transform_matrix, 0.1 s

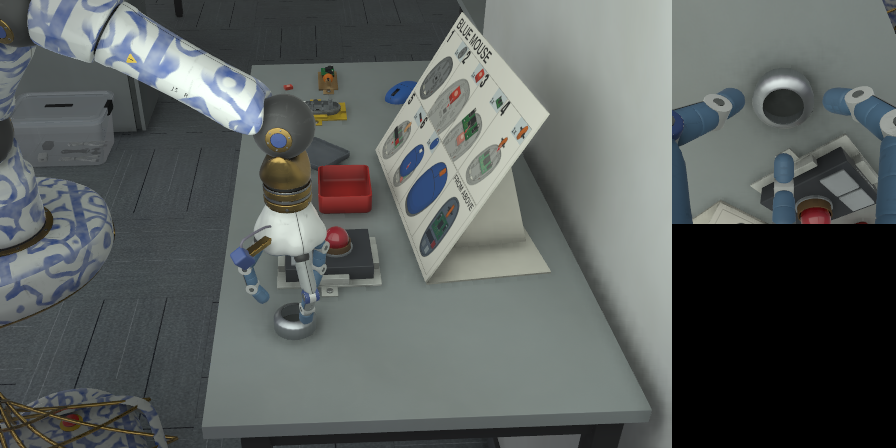R 421 -366 53, 1 1 -100, -3 100 1, 67, tips 0 -42 147, 36 21 147, -36 21 147. Base. Camera 171 -1145 701, 31 78 -55, 93 -38 -1
matrix: -1.000 -0.028 0.010 0.421 -0.028 1.000 0.008 -0.366 -0.010 0.008 -1.000 0.053; gripper: 0.067; thumb: 0.000 -0.042 0.147; index: 0.036 0.021 0.147; middle: -0.036 0.021 0.147
base: 0.000 0.000 0.000

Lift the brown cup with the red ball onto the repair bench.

matrix: -0.995 0.094 0.011 0.436 0.094 0.996 0.007 -0.351 -0.010 0.008 -1.000 0.081; gripper: 0.068
